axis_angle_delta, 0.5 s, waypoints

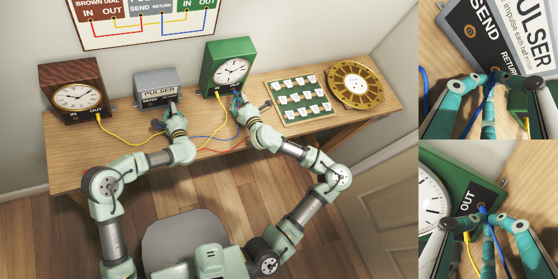R 629 -341 45, 94 0 -35, -35 1 -94, 2, tips 0 -13 145, 6 5 146, -5 4 146. L 644 -70 41, 94 -7 -34, 34 -2 94, 6, tips 0 20 145, 6 -4 146, -6 -3 145. Base. Camera 87 99 995, 37 -26 -89, -30 -94 14

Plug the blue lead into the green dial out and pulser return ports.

right position: 1.1 0.0 -0.2; rotation: 0.05 1.00 -0.08 0.4; gripper: 0.9; thumb: 0.0 1.5 -0.8; index: -2.0 -1.3 -1.6; middle: 2.0 -1.2 -1.6
left position: 1.1 0.0 -0.1; rotation: -0.10 0.98 0.18 0.2; gripper: 0.8; thumb: 0.0 -1.6 -0.7; index: -2.1 1.2 -1.6; middle: 2.0 1.1 -1.5
base: 0.0 0.0 0.0
